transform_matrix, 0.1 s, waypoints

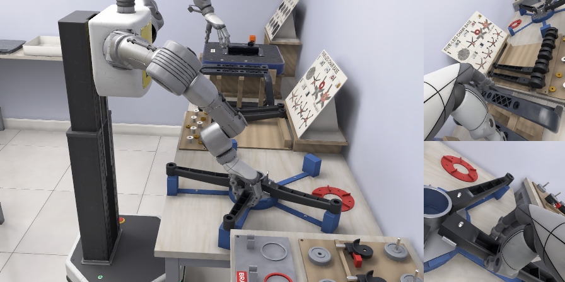R 488 -411 851, -1 -3 -100, 95 -32 0, 28, tips 15 28 134, 25 72 135, 7 72 135, -11 72 131. L 365 579 1093, 0 0 -100, -77 64 0, 104, tips 9 10 133, 25 -112 135, 6 -113 135, -11 -113 131. Base. Camera 380 -1512 1620, 0 89 -46, 100 2 4
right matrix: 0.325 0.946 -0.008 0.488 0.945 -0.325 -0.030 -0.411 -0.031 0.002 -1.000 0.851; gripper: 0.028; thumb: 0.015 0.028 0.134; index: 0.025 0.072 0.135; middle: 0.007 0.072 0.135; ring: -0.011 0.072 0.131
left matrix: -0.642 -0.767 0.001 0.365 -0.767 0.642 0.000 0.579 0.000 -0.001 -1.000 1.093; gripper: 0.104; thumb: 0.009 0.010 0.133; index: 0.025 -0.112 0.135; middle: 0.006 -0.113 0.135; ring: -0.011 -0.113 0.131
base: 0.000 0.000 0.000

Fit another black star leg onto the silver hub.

right matrix: 0.325 0.946 -0.009 0.488 0.945 -0.326 -0.031 -0.412 -0.033 0.001 -0.999 0.850; gripper: 0.014; thumb: 0.017 0.062 0.120; index: 0.023 0.053 0.129; middle: 0.006 0.063 0.132; ring: -0.011 0.065 0.129
left matrix: -0.642 -0.767 0.002 0.366 -0.767 0.642 0.002 0.579 -0.002 0.000 -1.000 1.093; index: 0.025 -0.111 0.135; middle: 0.007 -0.113 0.135
base: 0.001 -0.001 0.000
